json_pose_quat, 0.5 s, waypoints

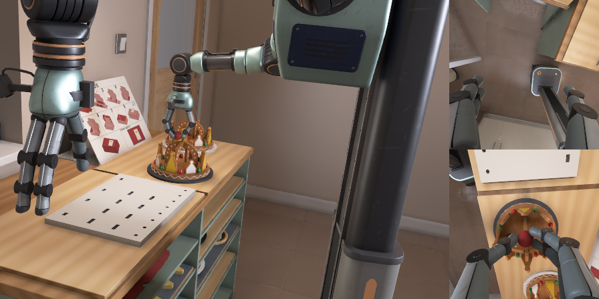R 396 -583 166, 0 0 -100, 98 -21 0, 18, tips 0 -18 145, 12 16 146, -12 19 146. L 387 344 343, 0 0 -100, 0 -100 0, 126, tips 0 75 145, 12 -74 147, -12 -74 147. Base. Camera 144 881 573, 6 -96 -29, -99 -9 10
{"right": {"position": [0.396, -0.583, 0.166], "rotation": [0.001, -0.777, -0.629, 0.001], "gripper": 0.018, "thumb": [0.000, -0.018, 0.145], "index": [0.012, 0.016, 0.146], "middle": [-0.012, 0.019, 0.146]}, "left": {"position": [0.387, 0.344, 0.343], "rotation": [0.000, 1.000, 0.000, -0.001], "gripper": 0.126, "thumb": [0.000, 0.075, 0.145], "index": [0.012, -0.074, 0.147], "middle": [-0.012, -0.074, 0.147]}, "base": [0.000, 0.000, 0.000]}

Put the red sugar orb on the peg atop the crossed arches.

{"right": {"position": [0.386, -0.636, 0.165], "gripper": 0.004, "thumb": [0.000, -0.007, 0.141], "index": [0.012, 0.008, 0.144], "middle": [-0.012, 0.010, 0.143]}, "left": {"rotation": [0.001, 1.000, 0.000, -0.001]}}
